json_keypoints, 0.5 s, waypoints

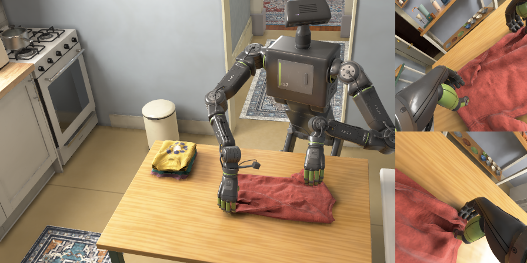R 609 -41 23, -23 -7 -97, 93 26 -24, 35, tips 15 22 124, 21 71 125, 4 72 125, -12 73 122, -28 74 109. L 415 198 102, -1 -1 -100, -96 -27 1, 30, tips 15 -24 125, 21 -69 125, 4 -69 125, -13 -70 121, -27 -72 109. Base. Camera 1804 674 1352, -67 -48 -56, -53 84 -9
{"right": {"points": [636.4, -33.0, 139.3, 582.9, -48.2, 29.5, 634.3, -33.8, 16.2], "thumb": [14.6, 21.7, 124.1], "index": [20.6, 71.4, 125.2], "middle": [3.9, 72.1, 125.4], "ring": [-12.3, 72.5, 121.8], "little": [-27.6, 74.3, 109.0]}, "left": {"points": [415.8, 198.6, 222.3, 390.9, 190.9, 102.5, 439.0, 204.4, 102.0], "thumb": [15.0, -24.3, 124.6], "index": [20.6, -69.3, 125.2], "middle": [3.8, -69.3, 125.3], "ring": [-12.6, -69.9, 121.5], "little": [-27.2, -71.9, 109.2]}, "base": [0.0, 0.0, 0.000]}

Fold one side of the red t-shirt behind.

{"right": {"points": [689.7, -21.0, 136.6, 654.8, -31.9, 18.9, 708.1, -16.8, 14.8], "thumb": [14.7, 21.6, 124.1], "index": [21.4, 72.7, 125.6], "middle": [3.9, 72.3, 125.4], "ring": [-12.3, 72.6, 121.8], "little": [-27.6, 74.5, 109.0]}, "left": {"points": [415.8, 198.7, 222.5, 390.9, 191.1, 102.7, 439.1, 204.6, 102.3], "thumb": [15.1, -24.6, 124.2], "middle": [3.7, -69.1, 125.1], "ring": [-12.6, -69.8, 121.2], "little": [-27.4, -71.2, 109.2]}, "base": [0.0, 0.1, 0.000]}
